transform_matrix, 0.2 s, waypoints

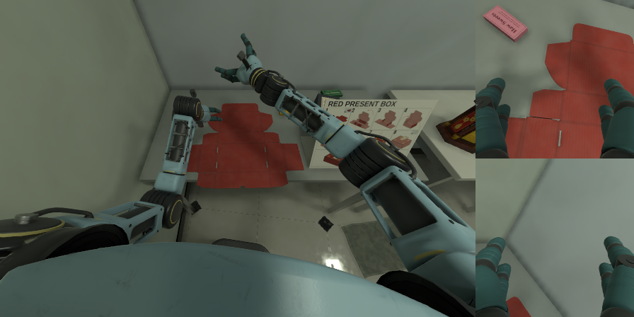R 713 109 1144, 75 66 2, 54 -62 57, 112, tips 19 -66 131, 19 66 131, -19 66 131, -19 -66 131. L 628 229 922, 61 5 -79, 26 -95 15, 112, tips 19 66 131, 19 -66 131, -19 -66 131, -19 66 131. Base. Head 8 58. Camera 124 9 1431, 52 8 -85, 14 -99 0
right matrix: -0.392 0.537 0.747 0.713 0.420 -0.618 0.665 0.109 0.818 0.574 0.017 1.144; gripper: 0.112; thumb: 0.019 -0.066 0.131; index: 0.019 0.066 0.131; middle: -0.019 0.066 0.131; ring: -0.019 -0.066 0.131
left matrix: 0.745 0.265 0.612 0.628 0.300 -0.953 0.047 0.229 0.595 0.148 -0.790 0.922; gripper: 0.112; thumb: 0.019 0.066 0.131; index: 0.019 -0.066 0.131; middle: -0.019 -0.066 0.131; ring: -0.019 0.066 0.131
base: 0.000 0.000 0.000
head: 0.141 1.010

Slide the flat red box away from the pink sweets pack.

right matrix: 0.028 0.375 0.927 0.737 0.369 -0.866 0.339 0.049 0.929 0.332 -0.162 1.148
left matrix: 0.745 0.265 0.612 0.627 0.301 -0.953 0.047 0.229 0.596 0.149 -0.789 0.922
